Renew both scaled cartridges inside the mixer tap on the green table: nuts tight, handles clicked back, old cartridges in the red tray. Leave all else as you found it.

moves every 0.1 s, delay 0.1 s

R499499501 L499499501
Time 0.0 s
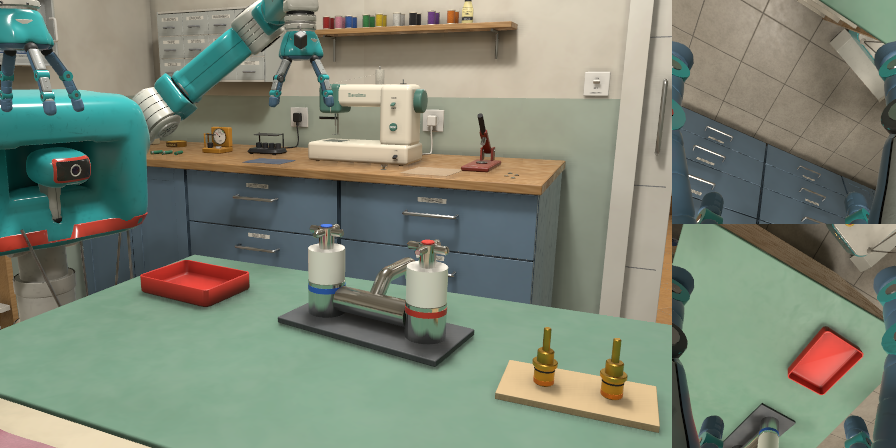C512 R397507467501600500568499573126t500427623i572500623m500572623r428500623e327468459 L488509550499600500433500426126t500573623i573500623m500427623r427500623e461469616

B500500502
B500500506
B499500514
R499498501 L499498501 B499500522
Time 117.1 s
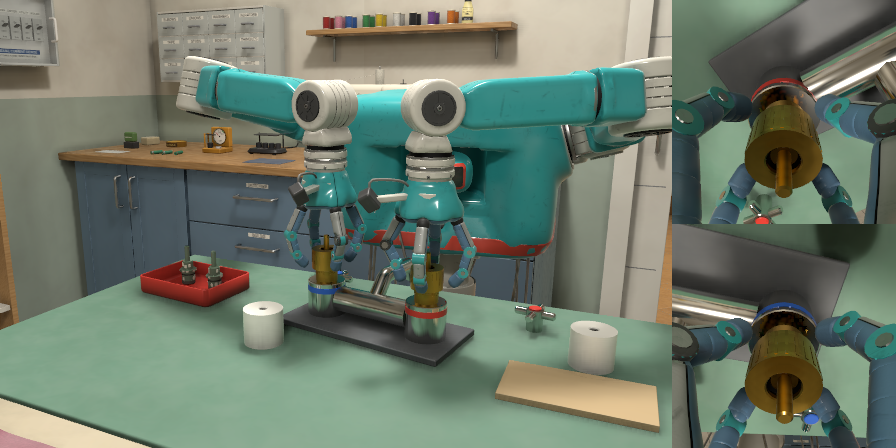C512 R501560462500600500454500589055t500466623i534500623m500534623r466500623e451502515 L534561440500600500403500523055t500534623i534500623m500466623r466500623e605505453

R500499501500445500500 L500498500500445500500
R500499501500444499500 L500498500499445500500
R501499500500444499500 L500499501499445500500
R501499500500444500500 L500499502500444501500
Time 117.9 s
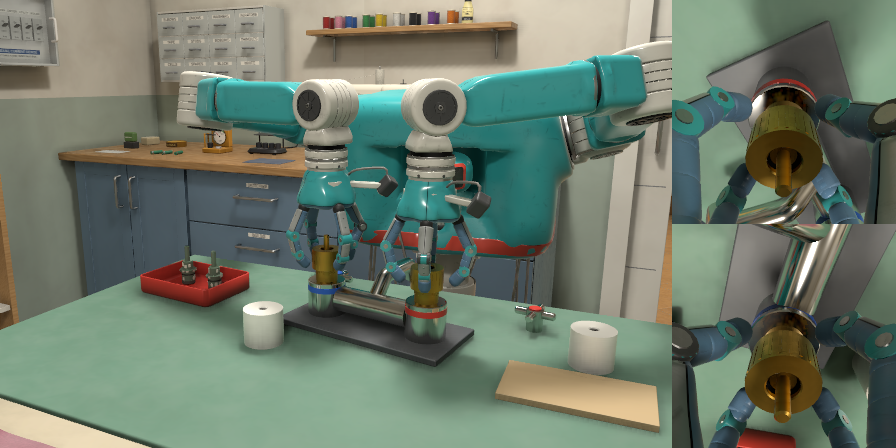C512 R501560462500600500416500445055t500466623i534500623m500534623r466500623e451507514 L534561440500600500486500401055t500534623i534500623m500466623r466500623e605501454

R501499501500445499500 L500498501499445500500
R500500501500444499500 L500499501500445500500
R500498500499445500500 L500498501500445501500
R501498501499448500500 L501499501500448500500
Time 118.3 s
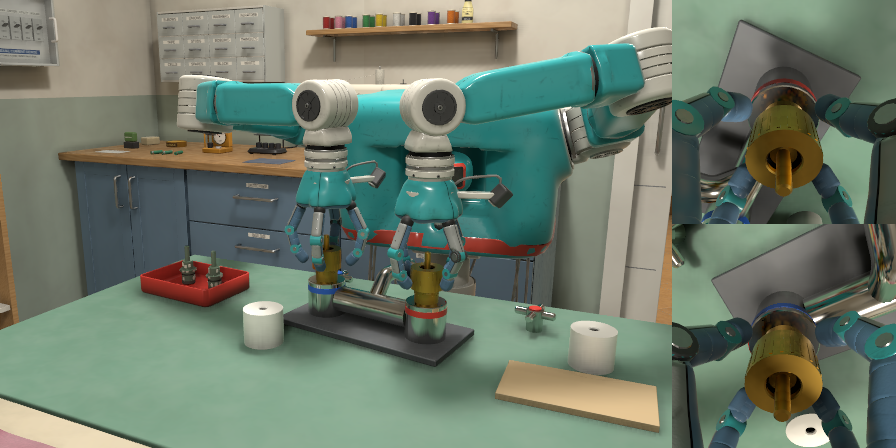C512 R501560462501600500485500401055t500466623i534500623m500534623r466500623e450509514 L534561440500600500564500423055t500534623i534500623m500466623r466500623e604497455

R501498501500455500500 L501498501500455500500
R500499501500473500500 L500498500499473500500
hold
R500499501500499500500 L500499501500499500500
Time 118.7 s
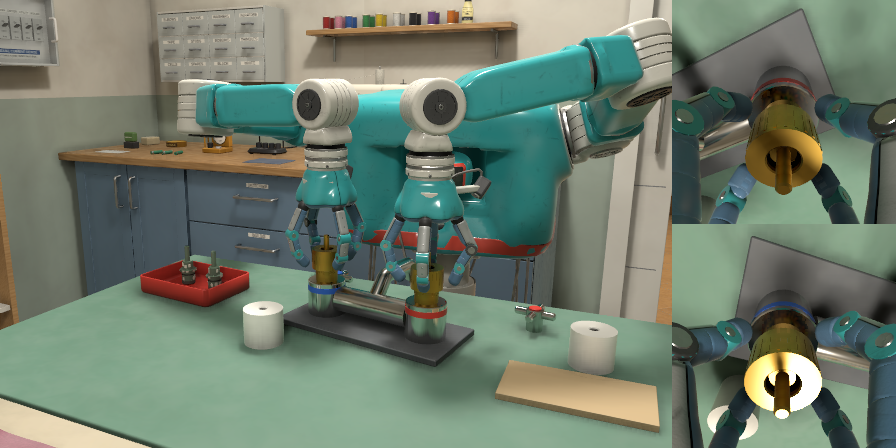C512 R501560462500600500545500411055t500466623i534500623m500534623r466500623e450510514 L534561440500600500597500476055t500534623i534500623m500466623r466500623e603494456

hold
R500498501500500500500t500503500i497500500m500496500r504500500 Lt500496500i496500500m500504500r504500500
R501498501500498500500t500511500i489500500m500489500r512500500 L501498501500498500500t500488500i488500500m500512500r512500500
R501498501500497500500t500511500m500489500 L501498501500497500500i488500500m500512500
Rt500503500i497500500m500497500r502500500 Lt500496499i494500499m500506499r506500499
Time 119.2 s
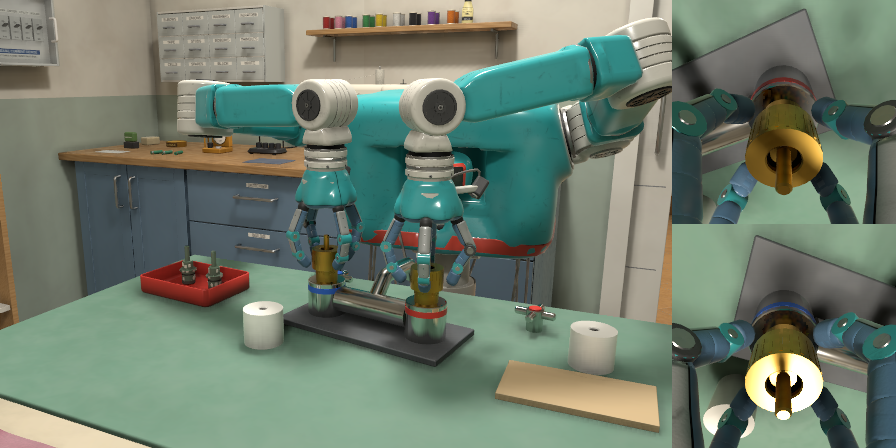C512 R501560462500600500548500412047t500470623i531500623m500530623r470500623e450511514 L534561440501600500598500478046t500529623i530500623m500470623r470500623e603494456

R500499501500502500500t500509496i486500494m500485494r516500493 L500499501500502500500t500486493i479500490m500521490r521500490
R500500501500509500500t500521489i471500484m500470483r531500482 L500500501500509500500t500474484i464500476m500536476r536500476
R500500501500518500500t500529482i461500472m500460471r541500470 L500500501500518500500t500469479i458500467m500542467r542500468
R500499501500534500500t500530480i459500469m500459468r542500467 L500499501500534500500t500469479m500542467r541500468
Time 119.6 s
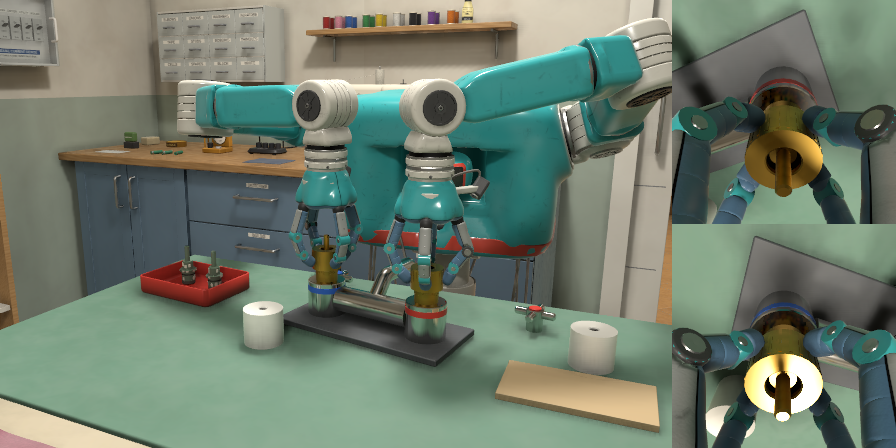C512 R501560462500600500544500410036t500475622i524500622m500524622r475500622e450511514 L534562440501600500597499474035t500524622i524500622m500476622r476500622e603495456

R500499501500548500500t500530480i459500469m500459468r542500467 L500499501500548500500
R501499501500554501500 L500499501500554500500
R500498501500556501500 L500499501500556500500t500470480
R500498501500556500500e500494501 L500498501500556500500
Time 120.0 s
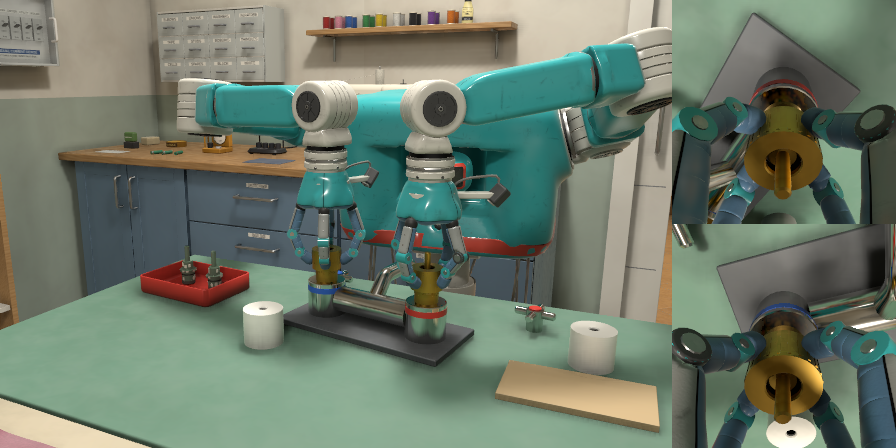C512 R501561462500600500481500402034t500476621i524500621m500524622r476500622e450510514 L534562440500600500562500421034t500523622i524500622m500476622r476500622e604497455

R500498501500556500500 L500498501500556499500
R500498501500555500500 L500499501500555499500
R500498501500556500500 L501498501500556500500
R500498501500556500500 L501498501500556500500
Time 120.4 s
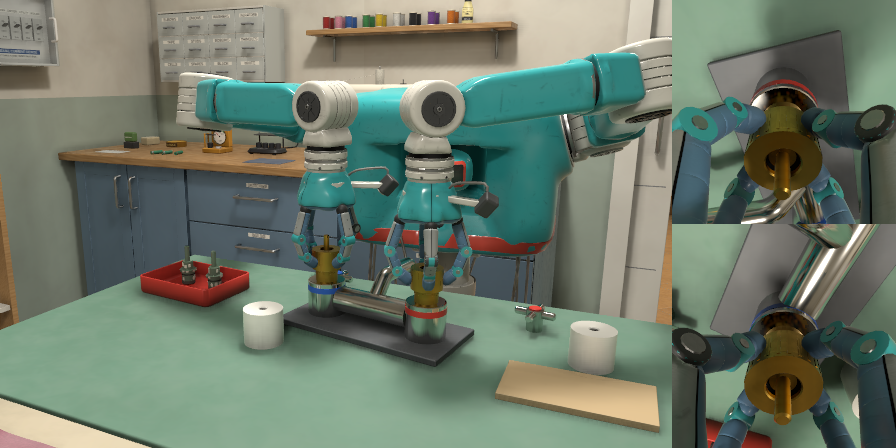C512 R501561462500600500415500448034t500476621i524500621m500524622r476500622e450508514 L534562440500600500483500401034t500523622i524500622m500476622r476500622e604500454

R501498501500556501500 L501498501500556500500t500472482i461500471m500539471r539500472
R501498501500556501500e503491500 L501498501500556499500t500471482m500540470r539500471
R500498501500556500500 L501498501500555499500t500476486i466500477m500535477r534500478
R500498501500555500500 L501498501500555500500t500475486i465500477
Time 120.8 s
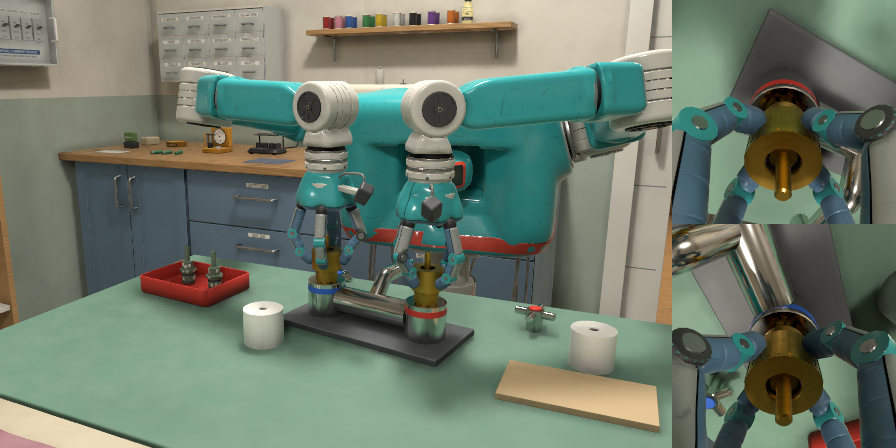C512 R501561462500600500404500529034t500476621i523500621m500524622r476500622e451505514 L533562440500600500415500447034t500523622i524500622m500476622r476500622e605503453

R500498501500556500500 L501498501500556500500t500472483i462500472m500539472r538500473
R501498501500556500500 L501498501500555500500t500473483i462500473m500538473r537500474e501500500
R501498501500556500500 L501498501500556499500t500477487i467500479m500534479r533500480
R500498501500556500500 L501498501500556499500t500475486i465500477m500535477r534500478
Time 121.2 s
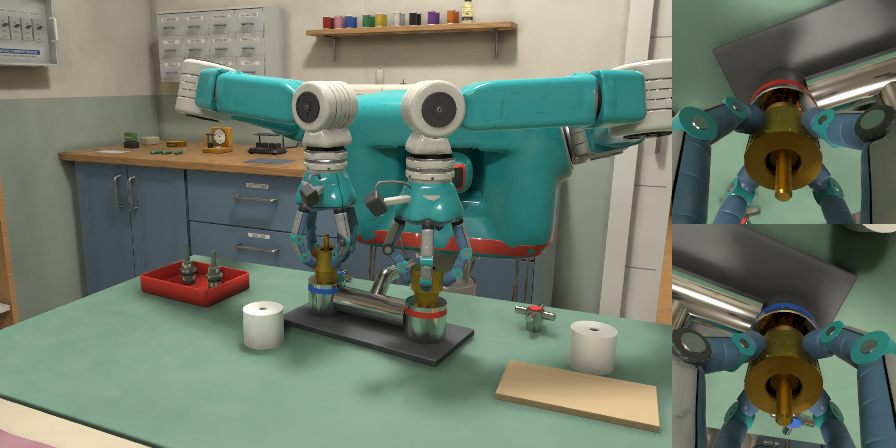C512 R501561462500600500458500591034t500476621i524500621m500524622r476500622e451503515 L533562440500600500404500527034t500523622i524500622m500476622r476500622e605505453

R500498501500556501500 L501498501500556500500t500474484i463500474m500537474r536500475
R500498501500555501500 L501498501500556500500t500472483i462500472m500539472r538500473
R500498501500555500500 L501498501500555500500
R500498501500556500500e503489501 L501498501500555499500t500471482i460500470m500540470r539500471
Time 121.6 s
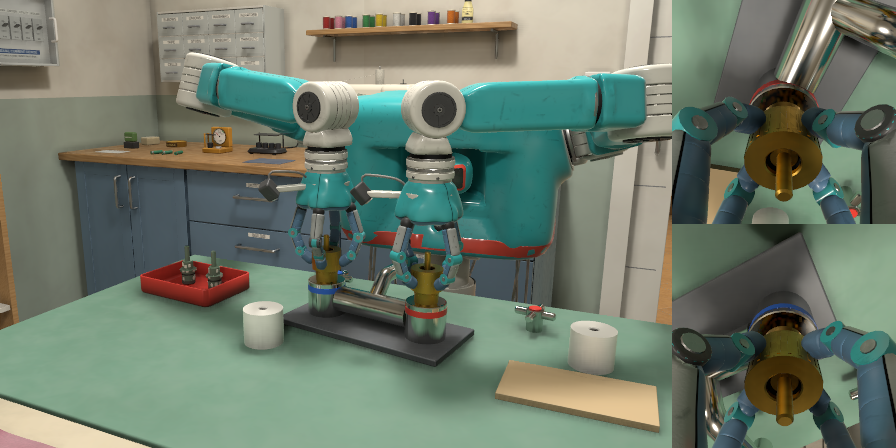C512 R501561462500600500539500592034t500476621i524500621m500524622r476500622e452500515 L534562440500600500456500590034t500523622i524500622m500476622r476500622e605507452

R500498501500556500500 L501498501500556500500t500470480i459500468m500542467r541500468
R500498501500556500500 L501498501500556500500
R500497501500555500500 L501498501500555500500
R500497501500552501500 L500498501500552500500
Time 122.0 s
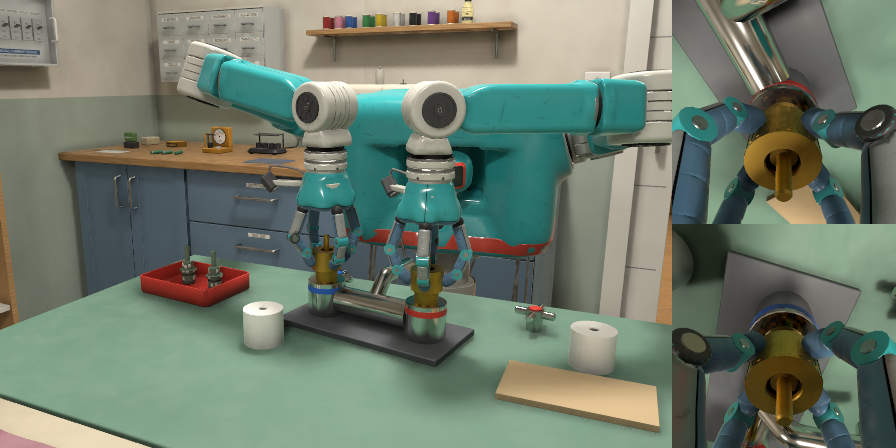C512 R501561462501600500595500533034t500476621i524500621m500524622r476500622e453496515 L534562440500600501537499593034t500523621i524500622m500476622r477500622e605509452

R500497501500545501500 L500497501499545500500
R500497501500528500500 L500497501499527500500
L500497501500510500500
hold
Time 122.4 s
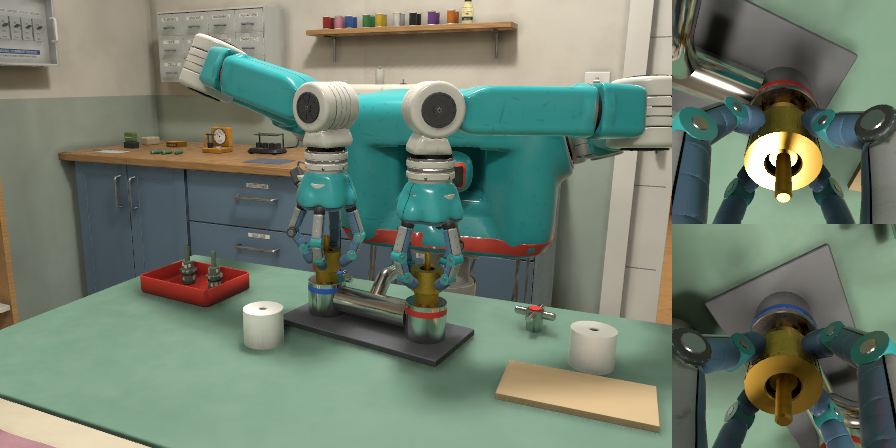C512 R501561462500600500596500471034t500476621i524500621m500524622r476500622e454494516 L534562440500600500584500554034t500523621i524500622m500476622r476500622e605510452

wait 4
L500496501
hold
hold
R500497501500501500500t500516492i476500488m499475487r525500487 L500496501500501500500t500483492i475500487m500525487r524500488
Rt500501500i499500500m500499500r501500500 Lt500499500i499500500m500501500r501500500
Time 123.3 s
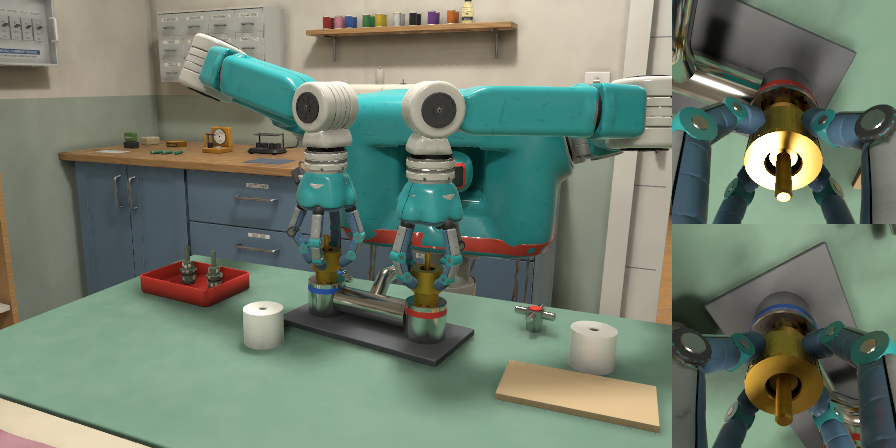C512 R501561462500600500595500470034t500476621i524500621m500524622r476500622e454494516 L534562440500600501585500552034t500523622i524500622m500476622r476500622e605510452

R500498501500494500500t500499500i501500500m500501500r499500500 L500496501499494500500t500501500i501500500m500499500r499500500
R500498501500483500500t500498500i502500500m500502500r498500500 L500497501499483500500t500502500i502500500m500498500r498500500
R500498501500466500500t500497500i502500500m500502500r498500500 L500498501500466500500t500503499i503500499m500497499r498500499
R501499501500452500500t500494500i505500500m500506500r494500500 L500499501500452500500t500506500i506500500m500494500r494500500
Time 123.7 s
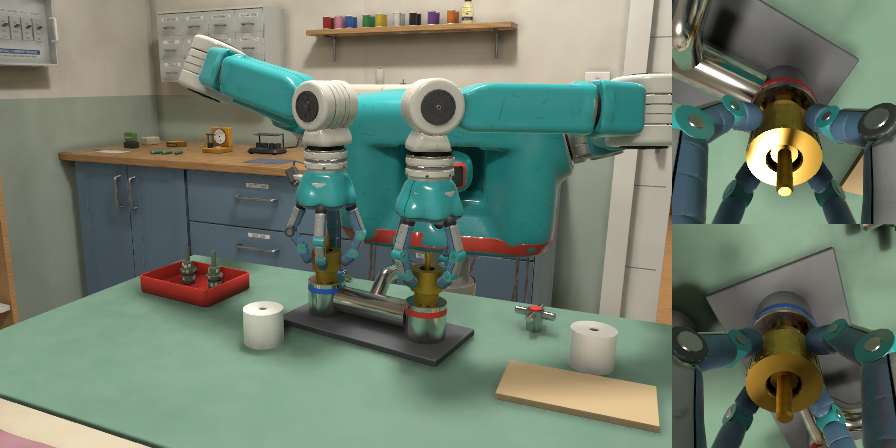C512 R501560462500600500599500487041t500473622i527500622m500527623r473500622e454494516 L534561440500600500575500567040t500526622i527500622m500473622r473500622e605509452

R501499501500446500500t500494501i506500500m500507500r493500500 L500499501500446500500t500507501i507500501m500494501r493500501
R501499501500445500500i506500501 L501499501500445501500m500495501
R501499501500445500500t500498501 L501499501499445501500
R501499501500444499500t500499501 L501499501500444500500m500498500
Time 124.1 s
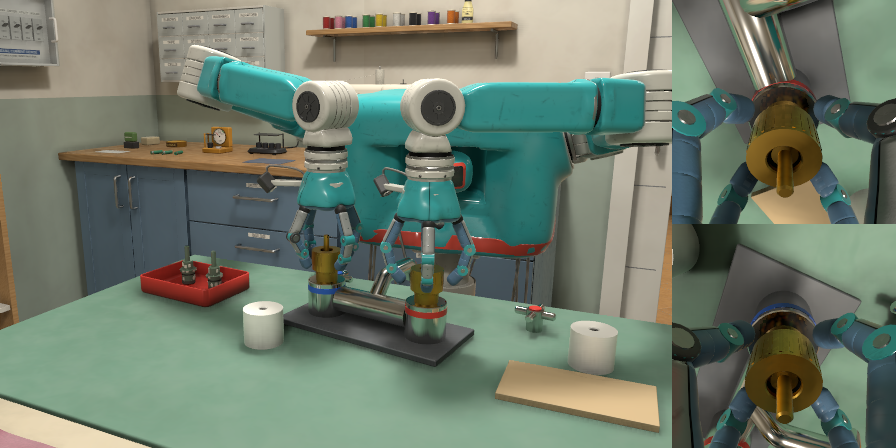C512 R501561462500600500578500563053t500467623i533500623m500534623r467500623e452498515 L534561440500600500503500600053t500533623i533500623m500467623r467500623e605508452

R500499501500444499500t500499500 L500498501500444500500
R500498501499444500500t500499500m500500501r500500501 L500498501500444500500e500492502
R501498501499445500500e499503500 L501499501500445500500
R500499501500445500500 L501498500499445501500
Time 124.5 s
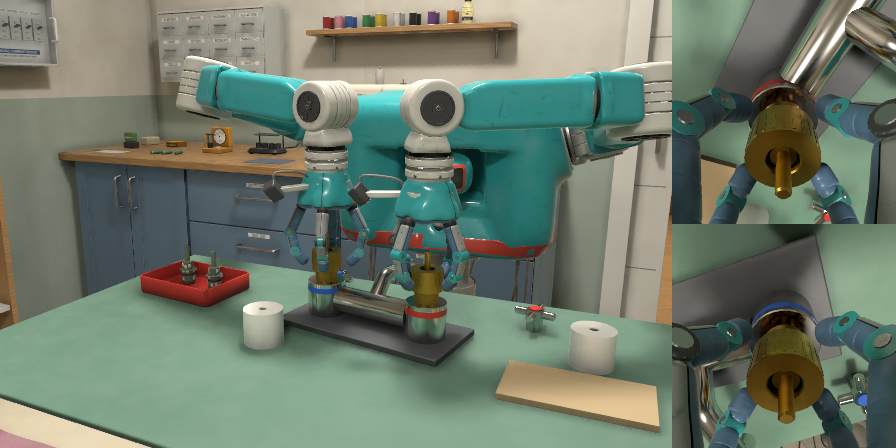C512 R501561462500600500505500600055t500466623i534500623m500535623r466500623e451502515 L534562440501600501428500569054t500534623i534500623m500466623r467500623e605506453

R500498500500445500500 L500497501499445501500
R500500501500444500500 L500500501500445500500
R500498501500444499500 L500498501500444500500
R501498501500444500500 L500498501500444500500
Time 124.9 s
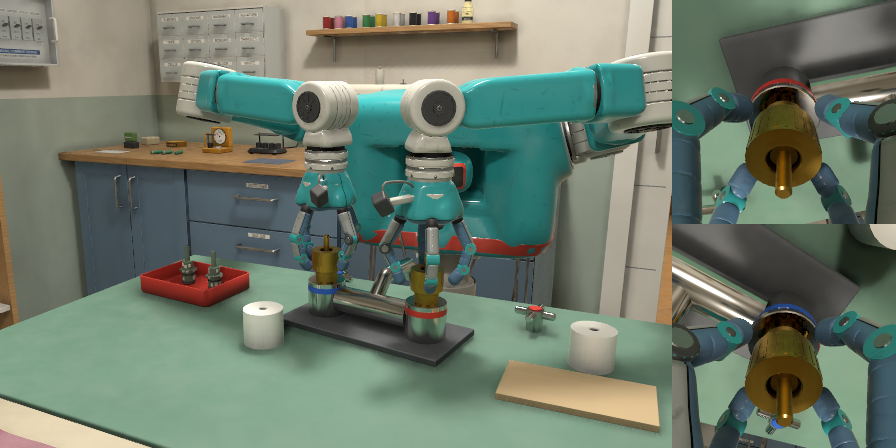C512 R501561462500600500429500570055t500466623i534500623m500534624r466500623e451504514 L533561440500600500400500493054t500534623i534500623m500466623r466500623e605503453

R501498501500445500500 L501498501499445501500
R501499501500445500500 L500499501499444501500
R500499501500444499500 L500499501500444500500
R501498501500444499500e500501500 L500498501500445500500
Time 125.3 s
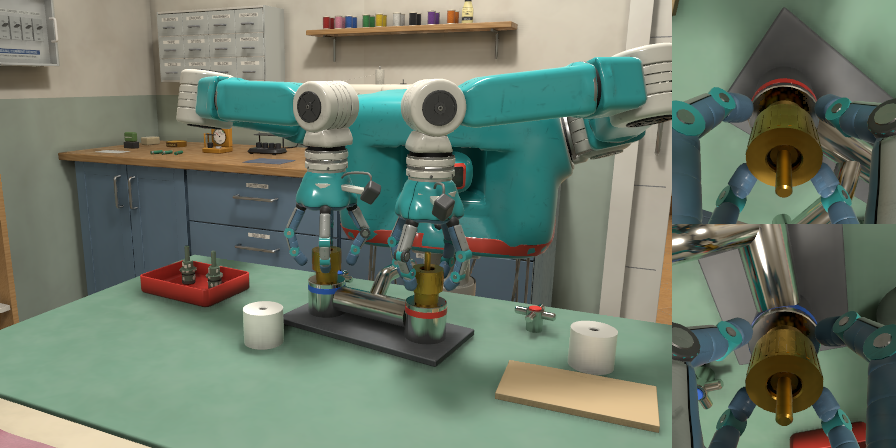C512 R501561462500600500400500495055t500466623i534500623m500534624r466500623e451507514 L534561440500600500439500421054t500534623i534500623m500466623r466500623e605501454

R500498501500444500500 L500498501500444500500
R500498501499444500500 L501498501500444500500
R501498500499444499500 L500498501500445500500
R500499501500445500500 L500499501499445501500
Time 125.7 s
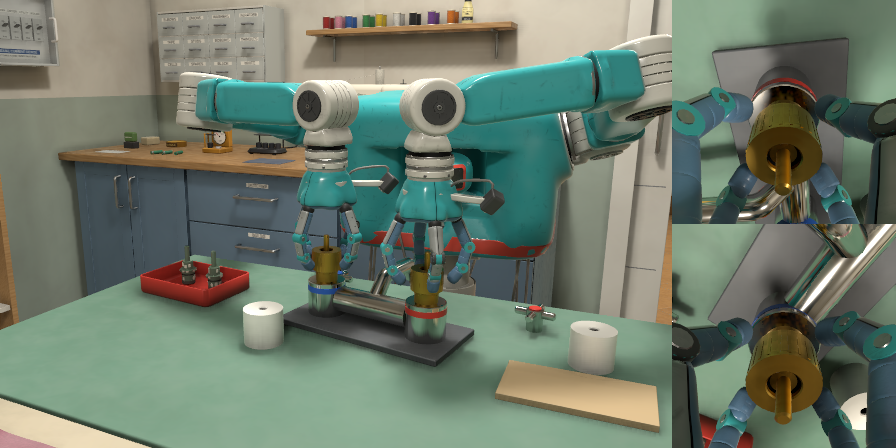C512 R501560462500600500437500422055t500466623i534500623m500534624r466500623e450508514 L534561440501600501518500402054t500534623i534500623m500466623r466500623e604499454

R501499501500445500500 L500499500499444501500
R501499501500445500500 L501498501500445500500
R500498501500448500500 L500498501500448500500
R500498500500455500500 L500498501500455500500
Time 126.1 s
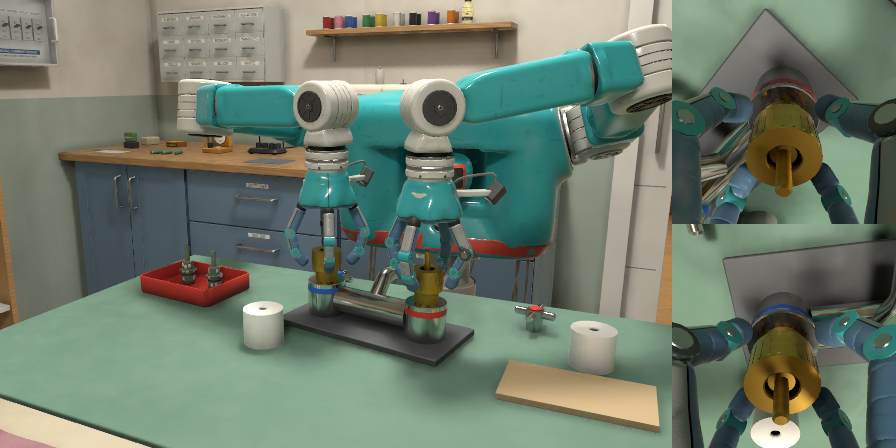C512 R501561462500600500515500401055t500466623i534500623m500534624r466500623e450510514 L533561440500600500584500446054t500534623i534500623m500466623r466500623e603496455

R500499500500473500500 L501499501500473500500
R500499501500491500500 L501499501500491501500
hold
L500498501500500500500
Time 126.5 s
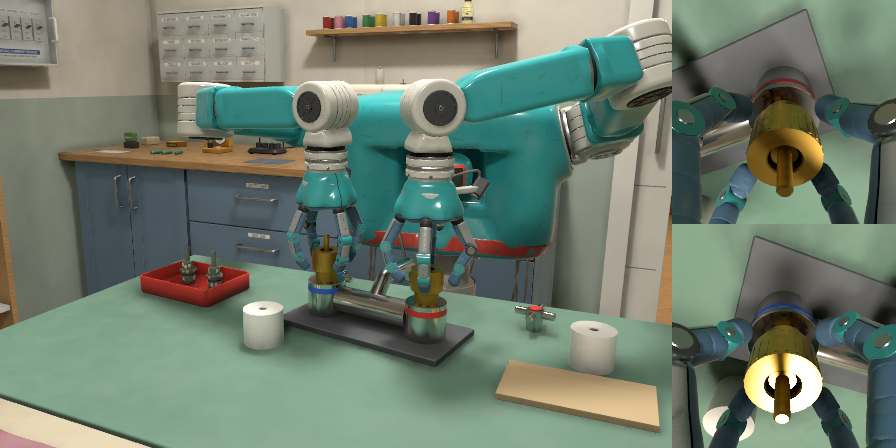C512 R501561462500600500546500411055t500466623i534500623m500534624r466500623e450511514 L534561440500600500597500477054t500534623i534500623m500466623r466500623e603495456

hold
Rt500504500i496500500m500495500r505500500 Lt500496500i496500500m500504500r504500500
R501498501500498500500t500512500i488500500m500487500r513500500 L501498501500499500500t500488500i488500500m500512500r512500500
R501498501500497500500t500512500i488500500 L501498501500497500500i488500500
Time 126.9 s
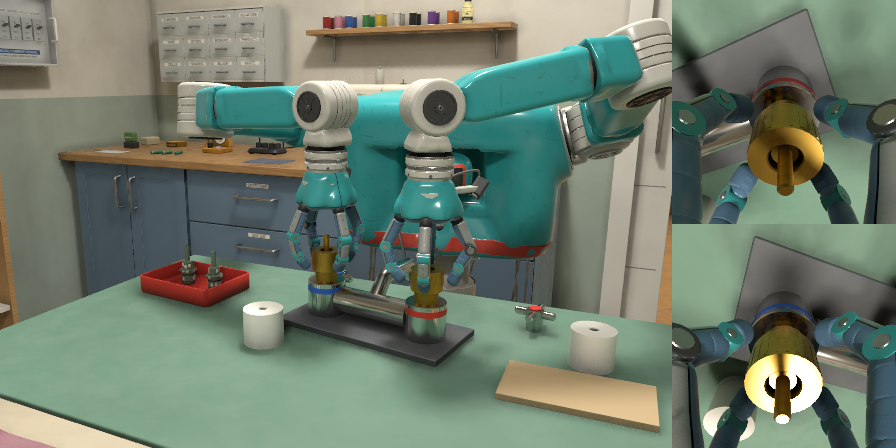C512 R501561462500600500547500411050t500468623i532500623m500532624r468500624e450511514 L533561440500600500597500477050t500531623i532500623m500468623r468500623e603495456

Rt500505499i492500498m500492498r508500498 Lt500496499i493500498m500506499r507500498
R500499501500501500500t500515493i478500490m500477489r524500488 L500499501500502500500t500486493i480500490m500520490r522500489
R500500500500509500500t500522488i470500482m500468481r533500480 L500500501500509500500t500475485i466500478m500534478r535500477
R501500501499518500500t500522488i469500482m500468481r533500480 L500500501500518500500t500477487i469500480m500531481r532500480
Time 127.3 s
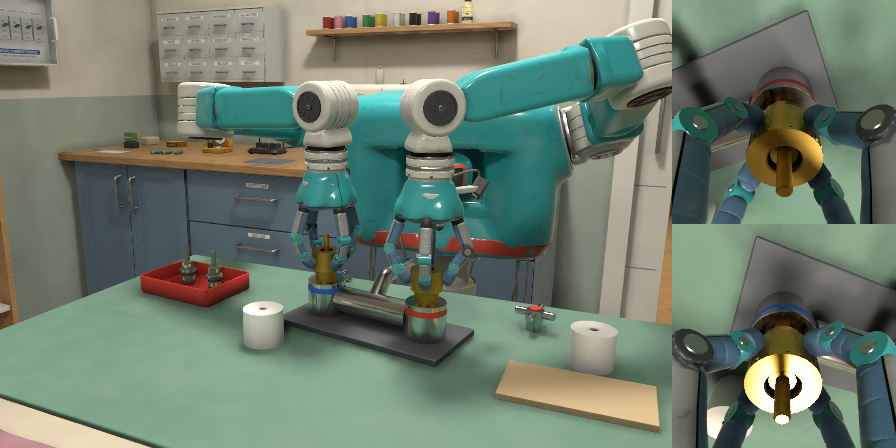C512 R501561462500600500546500411036t500475623i524500623m500524623r475500623e450511514 L534562440500600501597500477036t500525622i524500622m500476622r475500622e603495456

R501499501499534500500m500469481r532500481e499494501 L500499501500534500500i469500481r532500481
R500499501500548500500t500522488i469500481m500468480r533500479 L500499501500548500500r532500481
R500499501501555500500t500523488r534500479 L500499501500554500500t500475485i465500477m500534478r536500476
R501499501500555500500i468500480m500467479 L500499501500555500500t500472483i462500473m500538473r539500472
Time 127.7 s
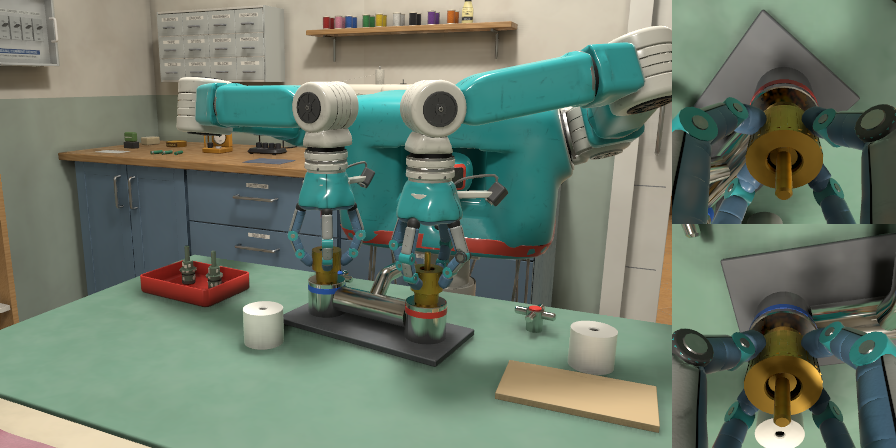C512 R501561462500600500491500400035t500476622i524500622m500524623r476500623e450510514 L534562440500600500570500428035t500524622i524500622m500476622r476500622e604497455

R501499501500555501500 L500499501500556500500t500470480i459500468m500541469r542500467
R500499501500556500500 L500499501500556500500
R500499501500556500500 L500498501500556500500t500472482i461500471m500538472r539500471
R501499501500556500500 L500498501500556499500m500539471r540500470
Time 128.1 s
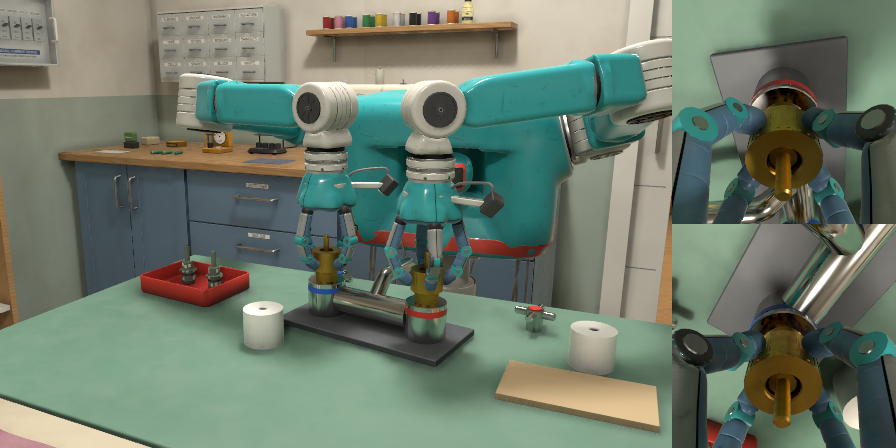C512 R501561462501600500420500440034t500476622i524500622m500524623r476500623e450508514 L534562440500600501493501400034t500523622i523500622m500476622r476500622e604500454

R501499501500556501500 L500498501500556499500t500470480i459500468m500540469r541500468
R501498501500556500500t500524486i467500478m500465477r536500476 L500498501500556500500
R501498501500556500500t500527483i463500474m500462473r539500472 L500498501500556500500
R501498501500556500500t500530481i460500470m500459468r542500467 L500498501500556500500
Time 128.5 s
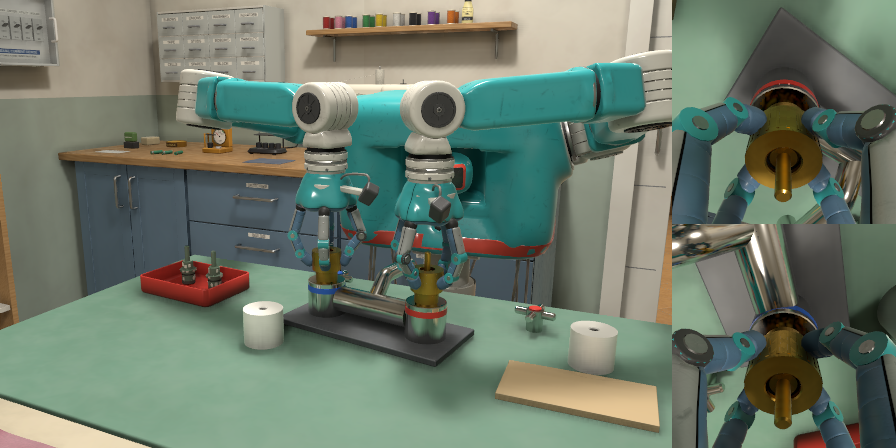C512 R501561462501600500402500519034t500476622i523500622m500524623r476500623e450507514 L534562440500600500421501438034t500523621i523500622m500476622r476500622e604503453

R501498501500556501500t500531479i459500467m500458465r543500464 L500498501500556500500e499503499
R501498501500556500500r543500465 L500498502500556500500
R501498501500556500500t500529482i461500471m499460469r541500469 L500498501500555500500
R501498501500556500500t500523487i467500479m499465477r535500477 L501498501500555500500
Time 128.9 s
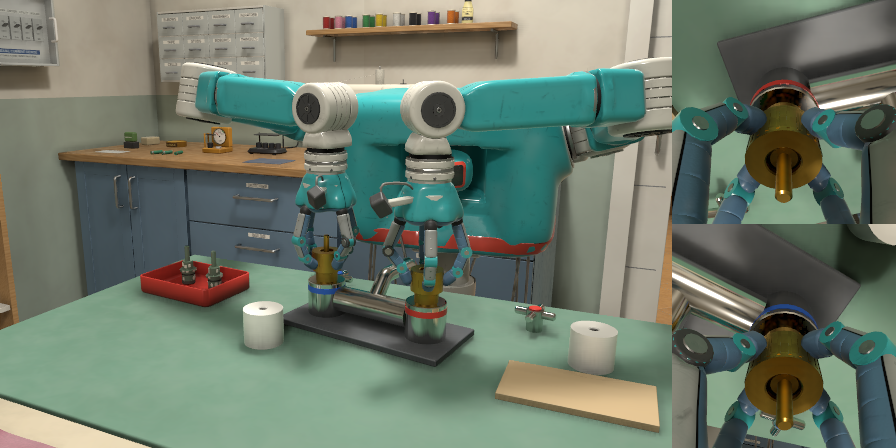C512 R501561462501600500448500586034t500477622i523500622m500524622r476500622e451504514 L533562440500600500401500517034t500523621i523500622m500476622r476500622e605505453

R501498501500556501500t500526484i463500475m499462473r539500473 L501498501500556500500
R501498501500555500500t500529481i460500470m499459468r542500468e503492500 L501498501500556499500
R501498501500555500500t500531479i459500467m499458465r543500465 L501498501500556499500
R501498501500556500500 L501498501500556500500
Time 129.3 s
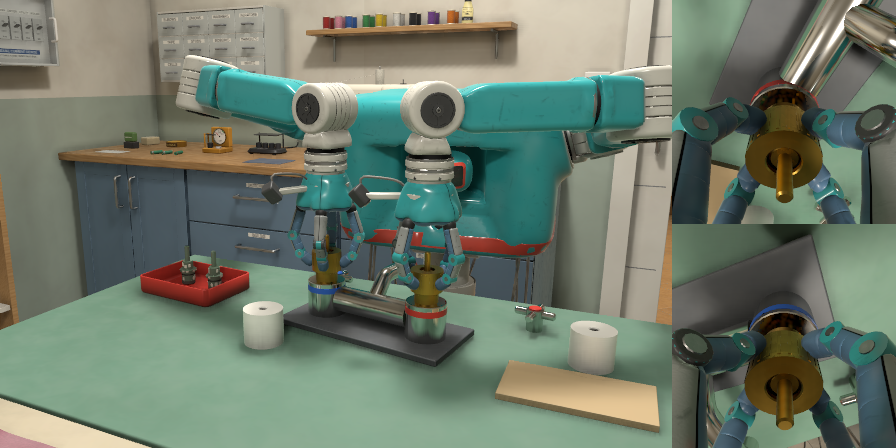C512 R501561462500600500529500596034t500476622i523500622m500524622r476500622e451502515 L533562440501600500447500585034t500523621i523500622m500476622r476500622e605507452

R501498501500556501500t500529482i461500471m499460469r541500469 L501498501500555500500
R501497501500556501500t500529481i460500470m499459468r541500468 L501498501500555500500
R501497501500556500500t500529482i461500471m499460469r541500469 L500498501500556500500
R500498501500555500500t500524487i467500479m499466478r535500477 L500498501500556499500
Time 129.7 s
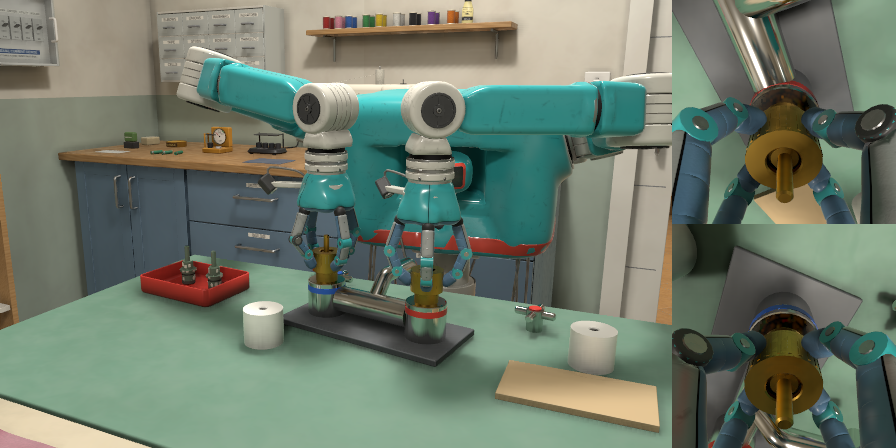C512 R501561462500600500591500542034t500476622i523500622m500524622r476500622e452499515 L534562440500600500527500596034t500523621i523500622m500476622r476500622e605509452

R500497501500552500500t500523487i468500480m499466478r534500478 L500498501500552500500
R500497501500545500500t500522488i469500481m499467480r534500479e504490501 L500497501500545500500
R500498501500527500500m499467480 L500497501500527500500
R500497501500510500500m499467479 L500497501499510500500
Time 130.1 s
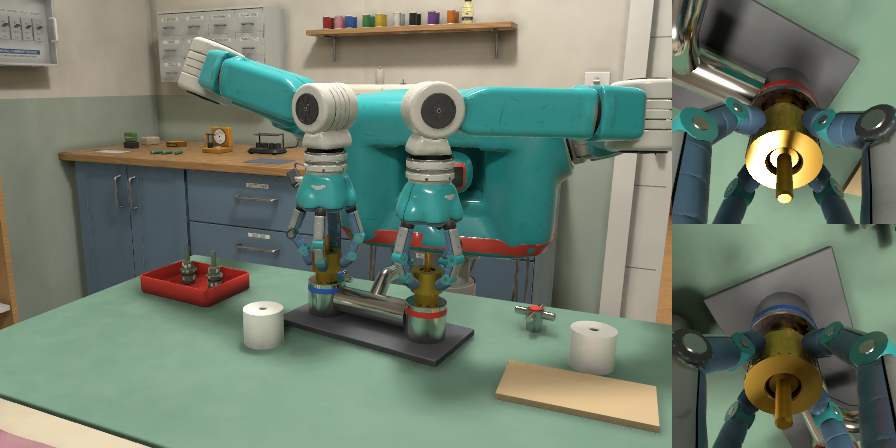C512 R501561462500600500596500474034t500476622i524500622m500524622r476500622e453495516 L534562440500600501583499555034t500523621i523500622m500476621r476500622e605511452

hold
Rt500524487i467500479m499465478r535500477 L500497501500500500500
Rt500527484i463500474m499462473r539500472
Rt500526484i464500475m499463473r538500473
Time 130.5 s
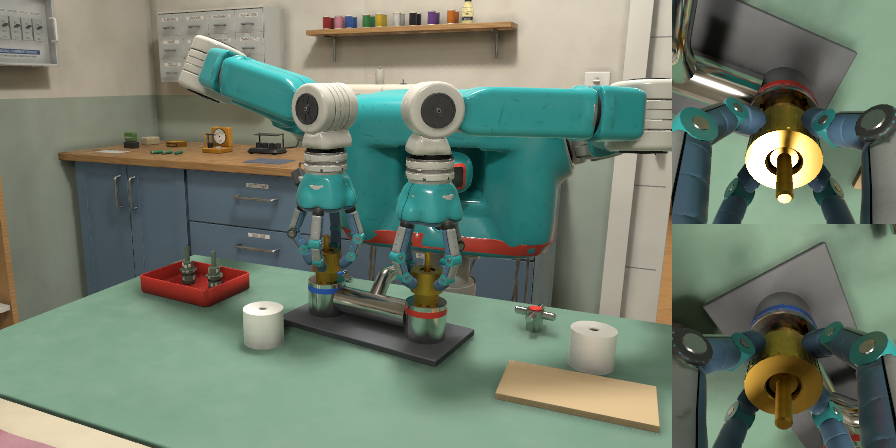C512 R501561462501600500595499470034t500476622i524500622m500524622r476500622e454495516 L534562440500600500585500552034t500523621i523500622m500476621r476500622e605511452

Rt500522488i469499481m499467479r533499479
Rm499467479
R500496501m499467479
Rm499467479
Ri469499481m499467479
Ri469499481m499467479r534499479
Ri469499481m499467479r534499479
Rt500512495i483500493m499482492r519500492 Lt500483492i476501488m500524488r525501487
R500496501500502500500t500501500i499500500m500499500r501500500 L500497501500502500500t500499500i499500500m500501500r501500500
R500496501500498500500t500499500i501500500m500501500r499500500 L500498501500498500500t500501500i501500500m500499500r499500500
R500497501500489500500t500498500i502500500m500502500r498500500 L500498501500489500500t500502500i502500500m500498500r498500500
R500498501500475500500t500497499i503500499m500503499r497500499 L500498501499474500500t500503500i503500500m500497500r498500500e500494500
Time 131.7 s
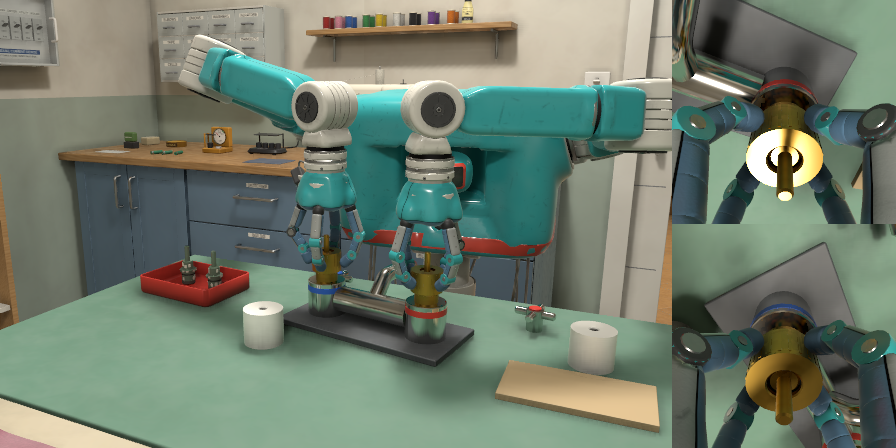C512 R501561462501600500596499473039t500474622i526500623m500526623r474500623e454494516 L533562440500600500584500555039t500526622i526500622m500474622r473500623e605511452

R500499501500458500500t500493500i507500500m500507500r493500500 L500499501499458500500t500506500i506500500m500494500r494500500
R501499501500448500500i507500500m500507500r493500500 L501499501500449500500t500507500i507500500m500494500r493500500
R501499501500445500500 L501499500500445501500t500505500r495500500
R501499501500444500500t500498501 L501498500500444501500t500502501m500497501
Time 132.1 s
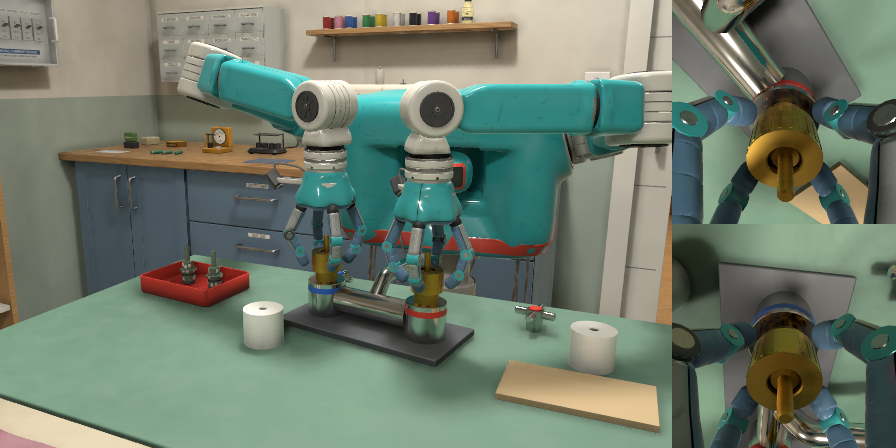C512 R501560462500600500593500536051t500468622i532500623m500532623r468500623e453497515 L533562440500600500534500594051t500533622i532500623m500468622r468500623e605509452

R500499501499444500500 L500498501500444500500i502500501
R500499501500445500500 L500498501500444500500
R500499501500445500500 L501499501500445500500
R501498501500444499500 L501499501500445500500
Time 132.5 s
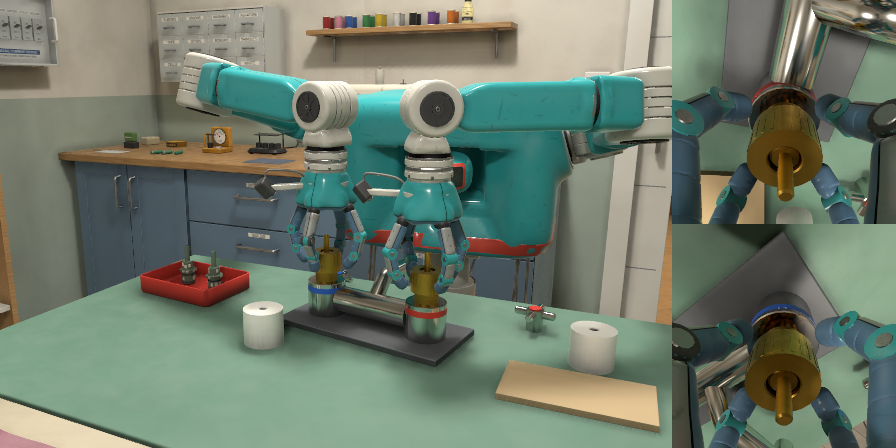C512 R500561462500600500536500593054t500466623i534500623m500534623r466500623e452501515 L533562440500600500453500588054t500534623i535500623m500466623r466500623e605508452

R501498501500444499500 L500499501499444501500
R500498501499445500500e499502500 L500498501499444501500
R500499501499445500500 L501498501500445500500
R501499501500444500500 L501498501500445500500
